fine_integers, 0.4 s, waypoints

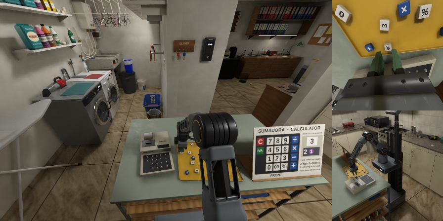R 507 19 54, -1 2 -100, -100 7 1, 23. Base. Camera 28 159 702, 82 -7 -57, -9 -100 0
50675,1949,5405,-21310,22970,256,2278,0,0,0

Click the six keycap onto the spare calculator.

50380,1406,2343,-21360,23102,62,2278,-2,0,2
